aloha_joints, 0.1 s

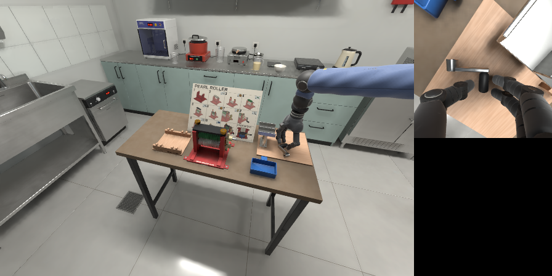R joints 107 44 -122 85 -70 13 111, 854 -416 39, 0 0 -100, 94 33 0, 35, tips 0 -29 176, 15 29 178, -15 28 178. Torso joints 681. Base. Head 2 39. Camera 143 -4 648, 77 3 -63, 4 -100 0
[1.863, 0.768, -2.136, 1.492, -1.226, 0.229, 1.943, 0.23, 0.000, -0.029, 0.176, 0.015, 0.029, 0.178, -0.015, 0.028, 0.178, 0.681, 0.000, 0.000, 0.000, 0.036, 0.680]

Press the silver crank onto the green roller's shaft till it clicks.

[1.852, 0.769, -2.134, 1.493, -1.217, 0.220, 1.944, 0.24, 0.000, -0.030, 0.176, 0.015, 0.029, 0.178, -0.015, 0.029, 0.178, 0.682, 0.000, 0.000, 0.000, 0.035, 0.680]
